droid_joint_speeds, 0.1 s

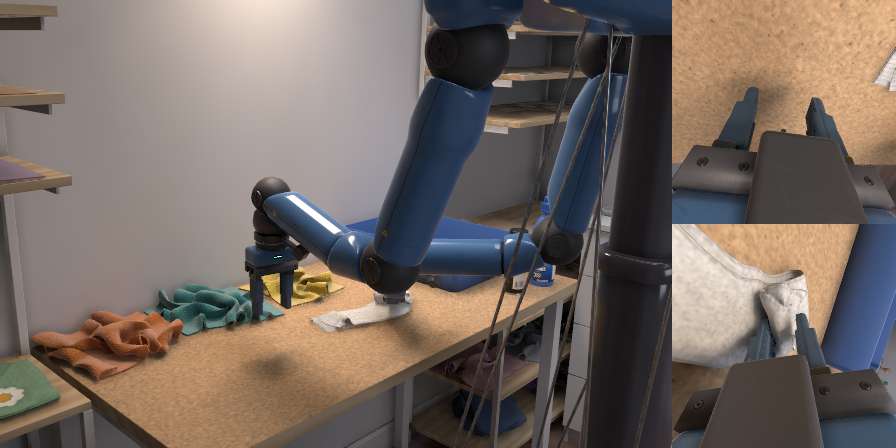R joints -31 3 83 -49 -78 -4, 511 -152 37, 51 -56 -65, 44 -48 76, 26. L joints -2 15 93 0 -107 -9, 523 205 100, 1 1 -100, -17 -99 -1, 54. Torso joints 701. Base. Camera -494 1025 615, 69 -68 -26, -70 -72 1

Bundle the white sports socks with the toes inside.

[-0.05, -0.06, 0.41, 0.29, -0.27, -0.23, 0.69, 0.00, 0.01, -0.01, 0.00, 0.00, 0.00, 0.42, 0.000, 0.000, 0.000, 0.00]
